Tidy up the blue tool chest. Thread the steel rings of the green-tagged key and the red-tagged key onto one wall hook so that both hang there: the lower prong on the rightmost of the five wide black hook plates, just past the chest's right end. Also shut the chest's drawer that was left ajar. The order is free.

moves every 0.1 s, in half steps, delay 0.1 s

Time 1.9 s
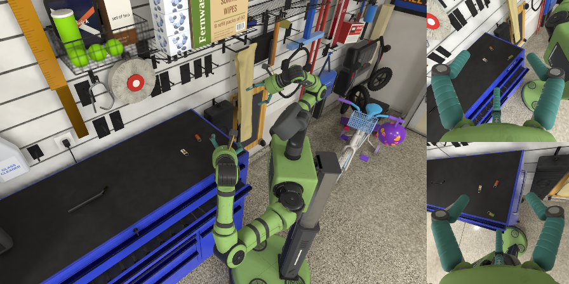C543 R545691538427562529528488595102e628700556 L505682435498538593599485508102e509724354

hold
E493491
E477472
E462454
E459450
E470464
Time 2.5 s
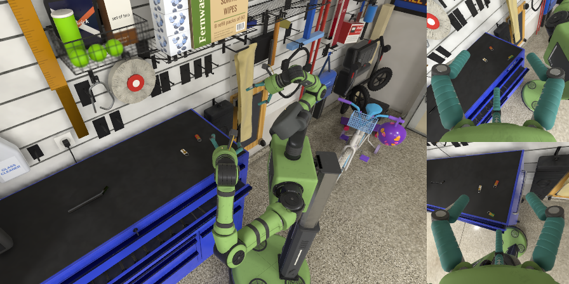C543 R545691538427562529528488595102e628700556 L505682435498538593599485508102e509724354

hold
hold
hold
hold
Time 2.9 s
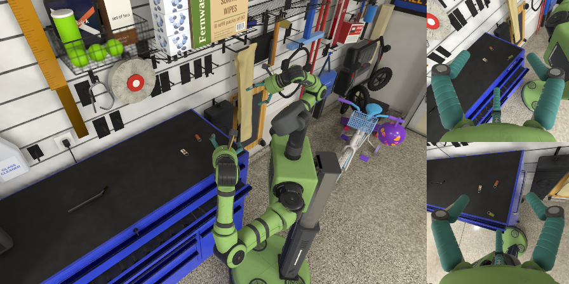C543 R545691538427562529528488595102e628700556 L505682435498538593599485508102e509724354

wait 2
R482518507505488496460 L493526492497498503460
R462540514511476491460 L486558483494496505460
R436568527519458486460 L474600473491494508460
R415590534527446482460 L463630466488494510460
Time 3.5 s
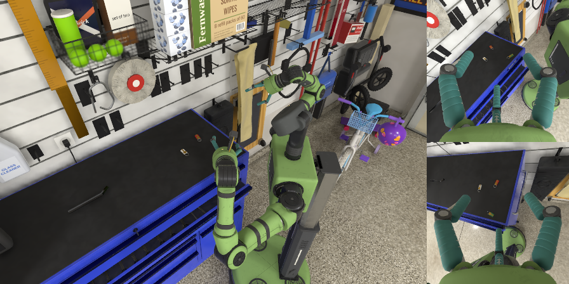C543 R544693538427563527523486596091e626702558 L505684434497539592599486509082e510726353

R405600534531438484481 L459648462486492512460
R404602533532436485500e401596581 L460652460484492512460
R407598530532436488500e435584551 L464650462484492512477
R411594529532438491500 L467646462484492512500
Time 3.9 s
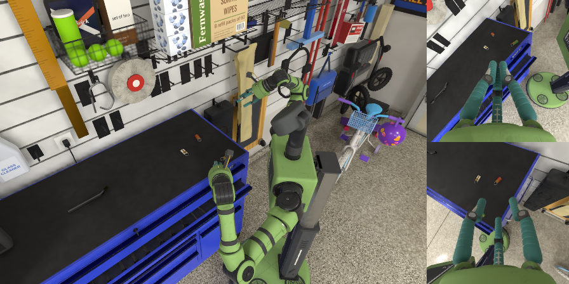C543 R530707544427566514493472596049e611714573 L499705428491544589599493513002e519740344

R413596531532438494500 L467648462484494512500
R408600532533434498500 L464654462483492514500e586568468
R402606537534432502500 L462664462482492513500e588572477
R398610541534430505500 L459670464482490516500e588574485
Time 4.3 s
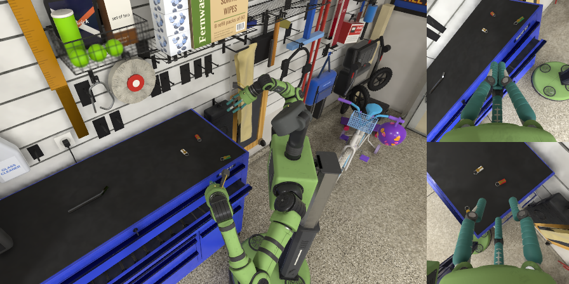C543 R516722548427569500460458582049e608723576 L494728423485550585598500518002e531752338

R396612542535428507500 L459672464481490514500e585574495
R396612542538426507500 L461674465481490514500
R399608540542426506500 L463674466481490514500
R403602534547426502500 L463676469482490516500
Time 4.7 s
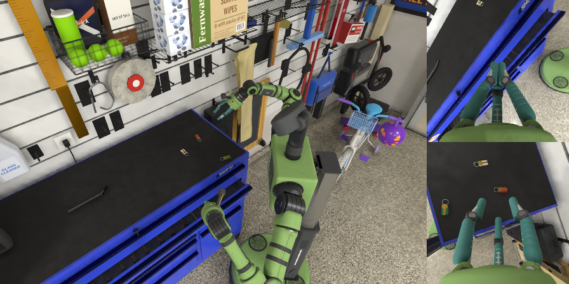C543 R501738554429569484435445552049e605725577 L487753417476555580597510522002e544763336

R410592525551426498500 L462676472482490516500
R419580517555428490500 L463676476483490514500
R430568511557430483500 L465676478483488514500
R439554503556434476500 L466676482483488514500
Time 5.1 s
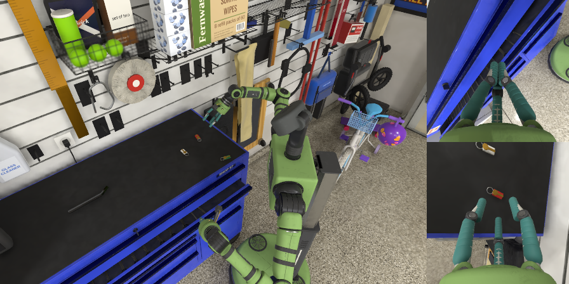C543 R486753558438574475422437508049e589727581 L481780413468560573595520525002e555774339

R448542495555436469500 L467676483482488516500
R455534491554436464500 L467676486482490516500
R460528487551436458500 L467666492483490514500
R463524487547436457500e354498457 L463646503485492513500e509556556
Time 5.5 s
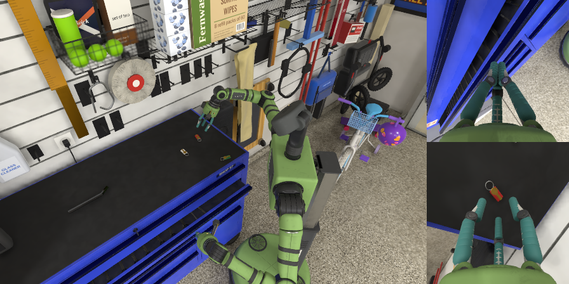C543 R478761558458588480420453463049e567731581 L476807410459563566591530528002e562782345

R465522488541438456500 L461616516488492510500
R470518489534442457500 L460574527
R475514490528450462500 L465540530
R482510492521460469500
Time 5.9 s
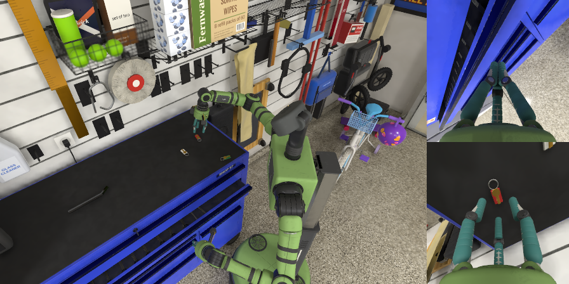C543 R472764556481598491429480433049e546731574 L471826411453564560588537529002e563790353

R486508493513472478500
R495504497508484488500
hold
R500500500 L498498501
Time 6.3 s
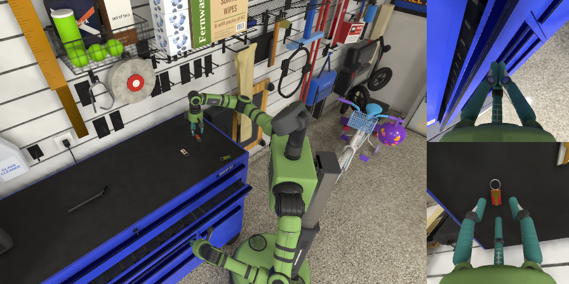C543 R469766555499600499443498418049e535729568 L467829414452565559588538530002e560792356

hold
hold
hold
R500518503 L491500511
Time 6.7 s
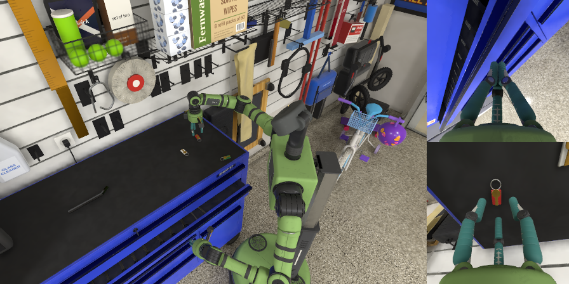C543 R469766555500600500445500417049e535729568 L467829414452564559587538530002e560792356

R502534506 L483500520
R504546510 L475500532
R502546509 L470500536
R502540506 L466500543
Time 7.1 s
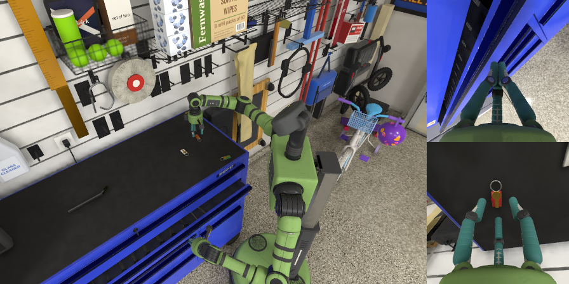C543 R469769555500600500445500417049e536731568 L466829416452564559587538530002e558793358

R501532502 L463500546
R502496499 L500502500500500500510
L498500501500500500504
hold
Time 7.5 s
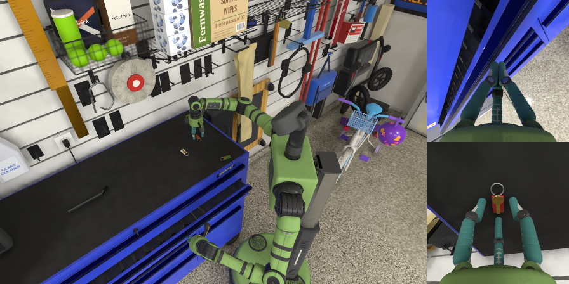C543 R470775556500600500445500417049e537733569 L463829419452564559588538530002e556794359

L500500500
hold
hold
R500504500 L500500503
R500510500 L497500505
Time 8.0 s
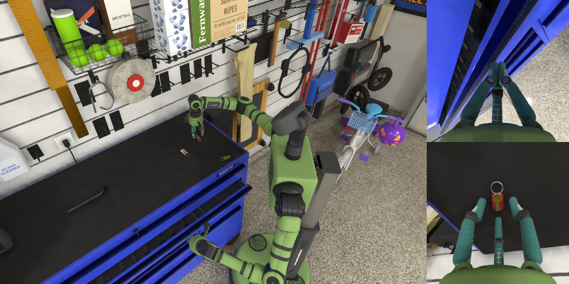C543 R470773556500600500445500417049e537732569 L463829419452565559587538530002e556794360

R498514501 L492500509
R498516501 L489500512
L487500516
L486500517
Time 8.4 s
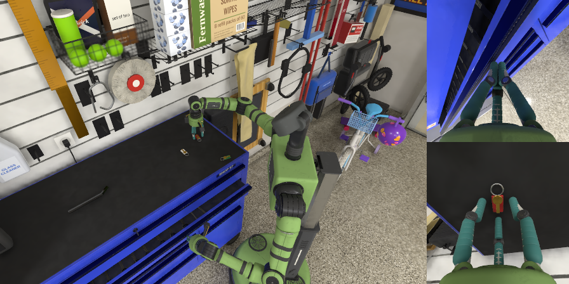C543 R470774556500600500445500417049e537732569 L463829419452565559588538530002e555794360

L486500517
L487500516
L487500516
L487500516
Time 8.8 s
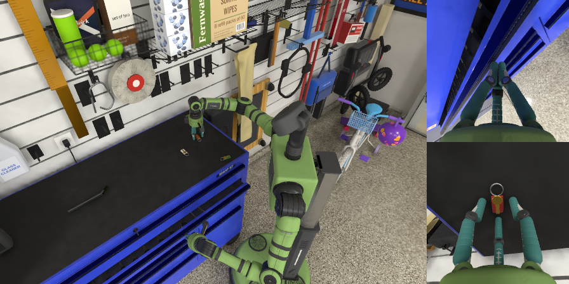C543 R470775556500600500445500417049e537733569 L461829422452565559588538530002e553794362

L487500516
L486500517
L486500517
L486500517
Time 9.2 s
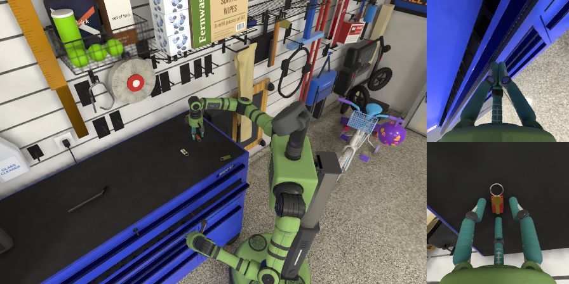C543 R470775556500600500445500417049e537733569 L460829423452565559588538530002e552795363

L487500516
L487500516
L487500516
L487500516
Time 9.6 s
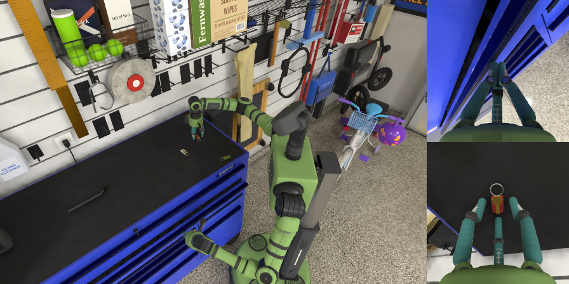C543 R470775556500600500445500417049e537733569 L458829426452565559588538530002e550795365

L486500517
L486500517
L486500517
L487500516
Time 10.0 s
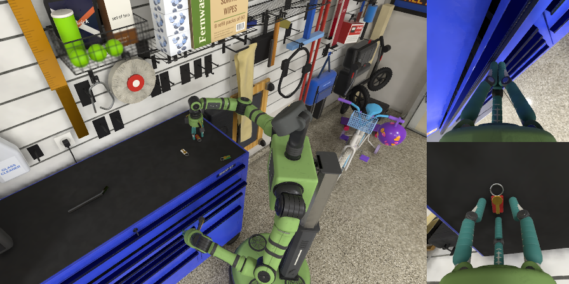C543 R470775556500600500445500417049e537733569 L456829428452565559588538530002e548796367

L487500516
L487500516
L487500516
L487500516
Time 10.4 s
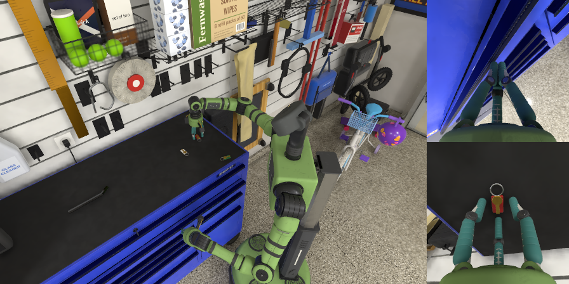C543 R470775556500600500445500417049e537733569 L455829429452565559588538530002e546796368

hold
hold
hold
hold
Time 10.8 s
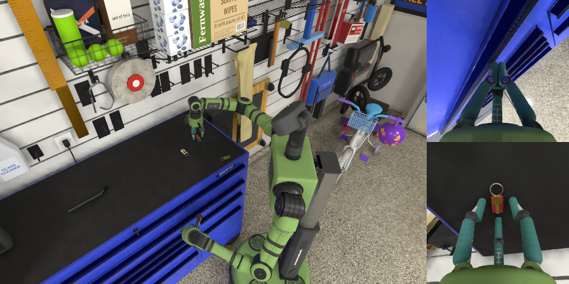C543 R469775556500600500445500417049e537733569 L453829431452565559588538530002e545796370

hold
hold
hold
R500504500
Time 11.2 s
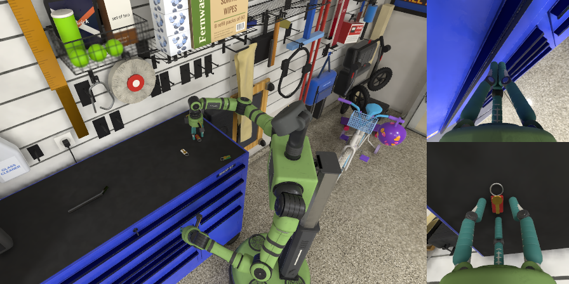C543 R469775556500600500445500417049e537733569 L453829431452565559587538530002e545796370

R500506500
hold
hold
hold
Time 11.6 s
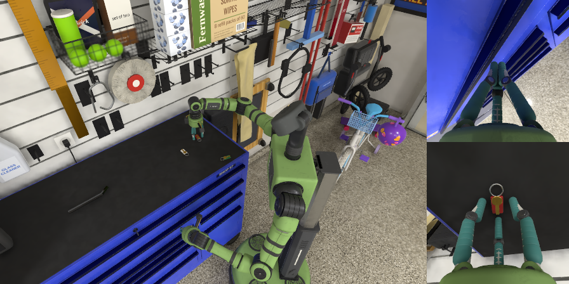C543 R469776556500600500445500417049e537733569 L453829431452565559587538530002e545796370

hold
R500500500500500500474
hold
hold
hold
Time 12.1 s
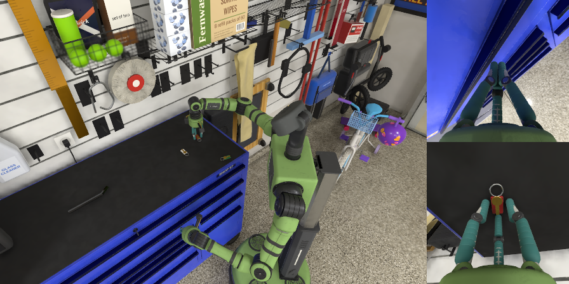C543 R469776556500600500445500417027e537733569 L453829431452565559587538530002e545796370

hold
hold
R500500500500500500496
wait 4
R500472503501502502500 L513496484
R502444509505508506500 L527490466
R507420523513524521500 L545484445
R514414541520542535500 L559478431
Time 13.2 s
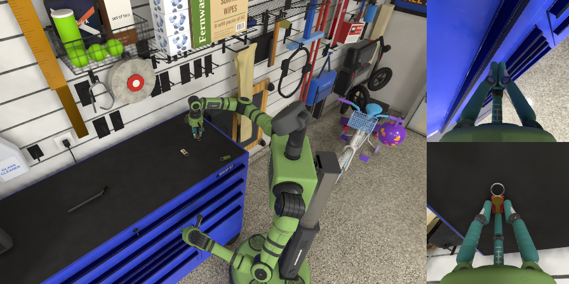C543 R469773557499600501444500417026e537732569 L454829430452565559587538530002e546796368

R519420555523558551500 L566476424
R521428567521564558500 L568474423e570470431
R520436570517566565500 L563476427e567468437
R522438571512566566500 L557478432e562466444
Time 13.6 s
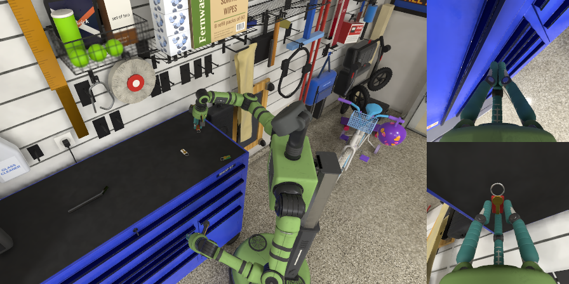C543 R472760564479597515425494434026e546729574 L464825418451565559587538530002e556792358

R525440571505568567500 L545482442e552468453
R532440573498570565500 L536486456e539474466
R538442578489572560500 L523492472
R545446580480572557500
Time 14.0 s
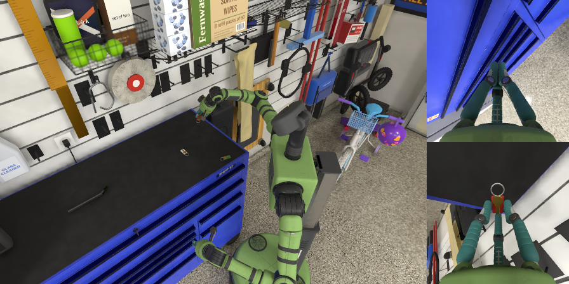C543 R475751575456584531413468463026e562729580 L471822409451564559587538530002e564788350

R551450583472574550500
R554452583467576547500
R559454584461576544500
R559456584459576541500
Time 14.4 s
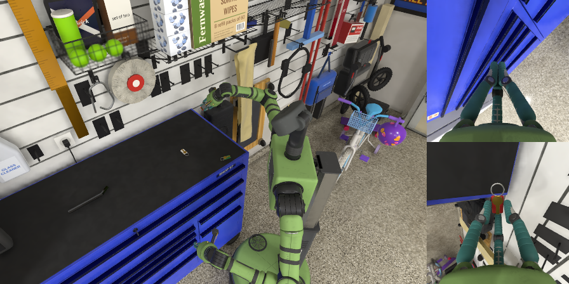C543 R482744585447575540417444497026e574728582 L473822407452564559587538530002e566786349

R562458584457576542500
R562458584457576542500
R562460584457576542500
R562458584457576542500
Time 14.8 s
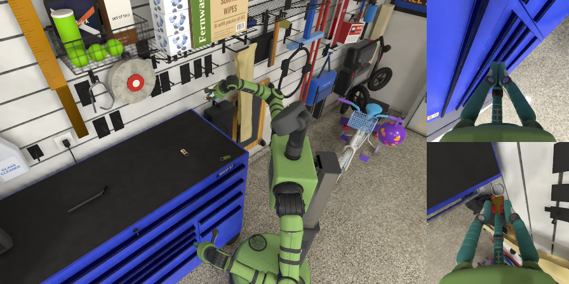C543 R492736600448572546444431545026e583728582 L473822407452565559587538530002e566786349

R564458583459576544500
R564458583461574544500
R562460584463574546500
R556462586463572546500
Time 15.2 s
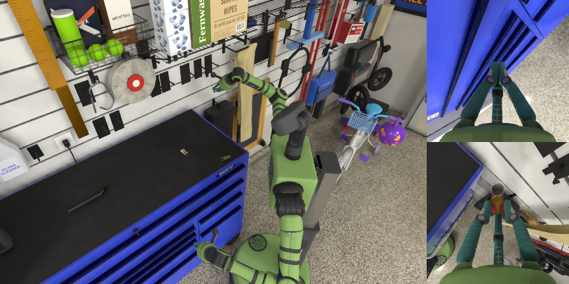C543 R502730613451571550484436575026e588727581 L473822407452565559587538530002e566786349

R537466592466566543500
R514476596469558537500
R486488594475544529500
R467498590481532521500
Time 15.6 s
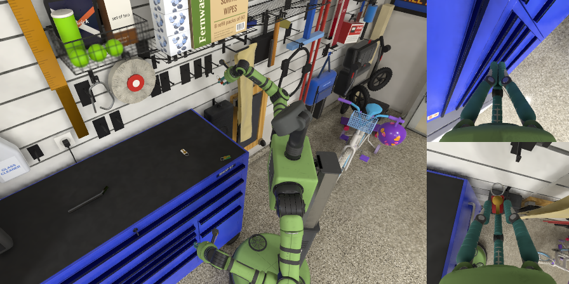C543 R509724626453570554527453584026e589727581 L473822407452564559587538530002e566786349

R458504574488520513500
R462504557494512508500
R472504535
R486502517500504500500
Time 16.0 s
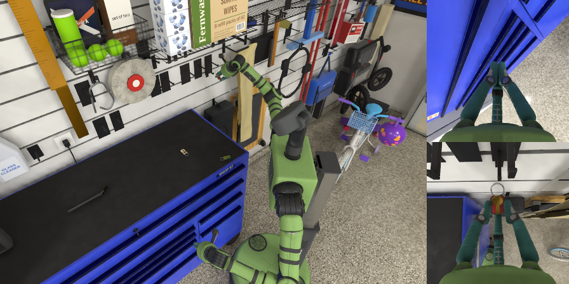C543 R504724639455571554543464583026e579726582 L473822407452565559587538530002e566786349

hold
hold
R500500500500500500500
hold
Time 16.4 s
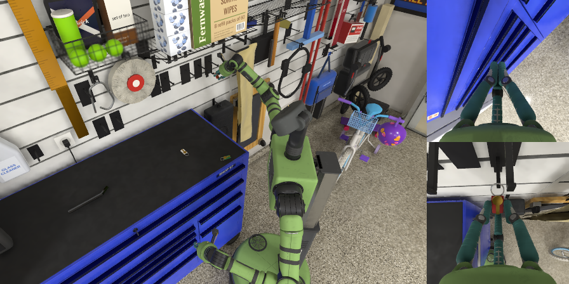C543 R502725641455571555544465582026e576726582 L473822407452565559587538530002e566786349

R498502501 L500500500500500500540
R497508505 L500498500500500500540
R494514511 L500500500500500500540
R491520513 L500500500500500500540
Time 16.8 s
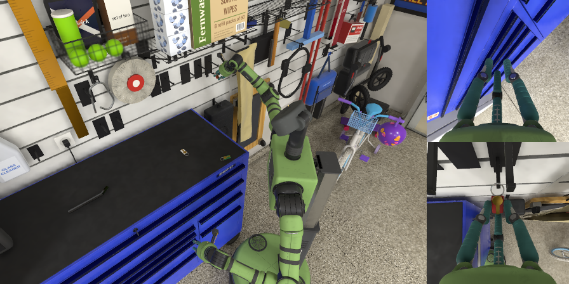C543 R502725641455571555545465582026e576726582 L473822407452565559587538530036e566786349

R489524515 L500500500500500500540
R491522513 L500500500500500500540
R492520512 L500500500500500500519
R494516508
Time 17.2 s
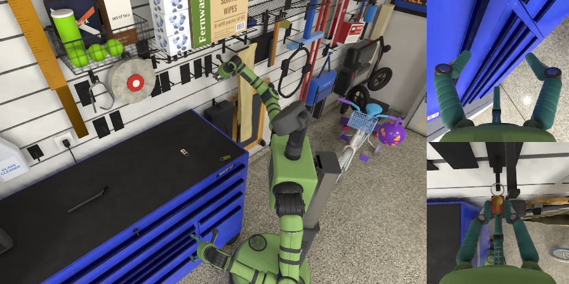C543 R500728643455571555544465582026e576727582 L473822407452565559587538530099e566786349

R495514507
R495512504
R498512504501500502500
R497510505503500503500
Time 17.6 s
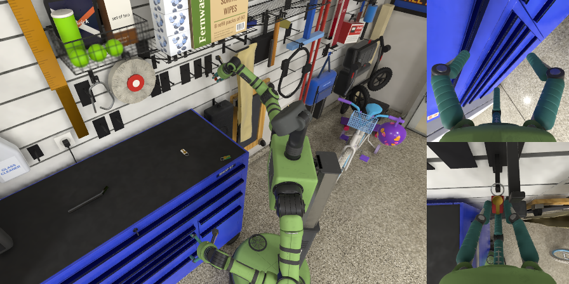C543 R499731645455571555544465582026e575727582 L473822407452565559587538530102e566786349

R495508507507500508500
R491508511512500511500
R486510517519500516500
R481510521524500519500
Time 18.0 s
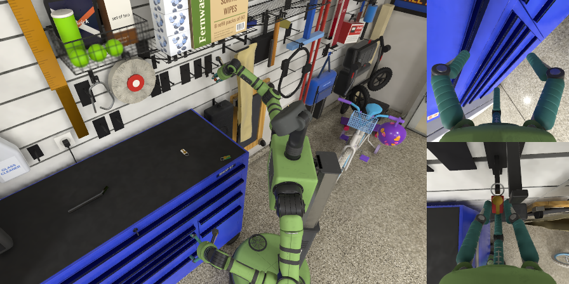C543 R499732646453567557546463581026e578727582 L473822407452565559587538530102e566786349

R480512523527500522500
R483510520524498522500
R487508516520498517500
R492504509513498512500
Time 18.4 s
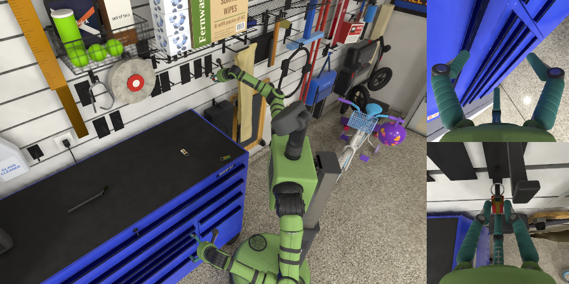C543 R496734649447553566550458575026e584728582 L473822407452565559587538530102e566786349

hold
hold
hold
hold
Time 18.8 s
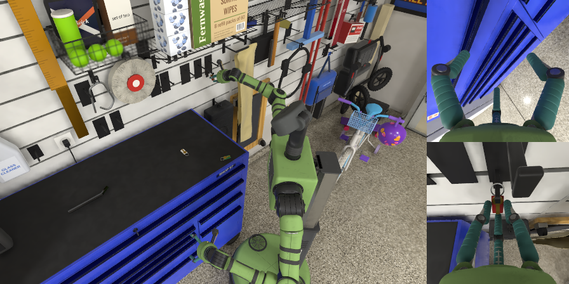C543 R495734650444548567551456574026e586728582 L473822407452565559587538530102e566786349

R500500500500500500523
hold
hold
hold
R502500496499500498500
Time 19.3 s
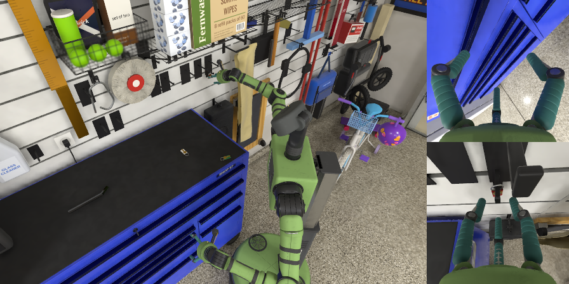C543 R495734650444548568552456574050e586728582 L473822407452565559587538530102e566786349

R517502477498498494500e517502501
R535502451495494485500e534502497
R547508414493488477500e554502493
R548512382492482470500
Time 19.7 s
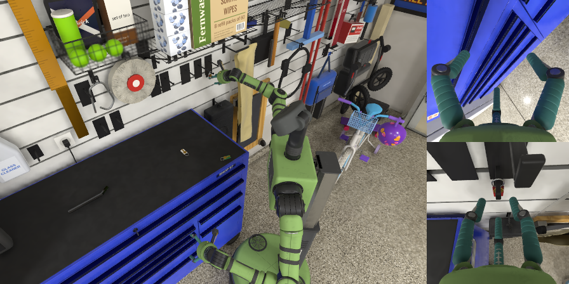C543 R497734648445550567550456575050e588728581 L473822407452565559588538530102e566786349

R530522355494474468500
R507528343494466468500
R486534337494462471500
R476538335494458471500
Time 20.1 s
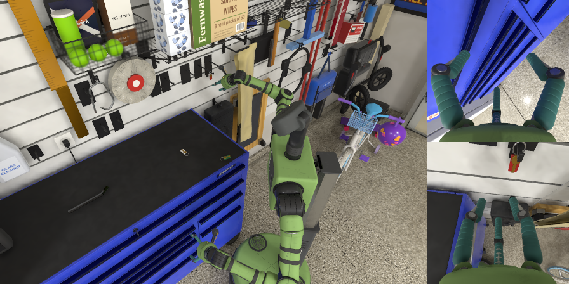C543 R502736631446559560537452580050e596727580 L473821407452565559587538530102e566786349

R474538335493458474500
R472536334495456476500
R472536334497454479500
R472536334497454481500
